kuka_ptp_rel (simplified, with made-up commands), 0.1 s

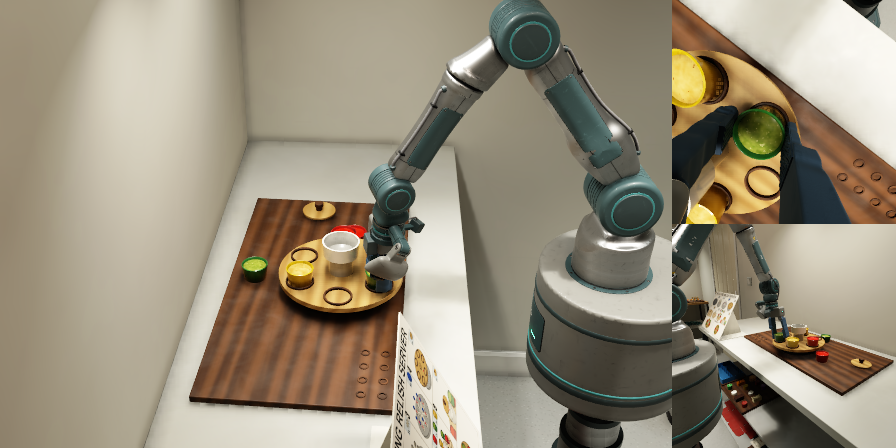R joints -10 29 121 -15 29 2, 491 45 941, 5 -12 -99, -35 93 -13, 56. Torso joints 230. Base. Camera 414 1546 2026, 10 -84 -53, -99 -11 0

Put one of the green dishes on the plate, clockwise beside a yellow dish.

PTP_REL {A1 -0.12, A2 -0.03, A3 0.05, A4 -0.01, A5 -0.01, A6 0.13}
GRIP(67.1)
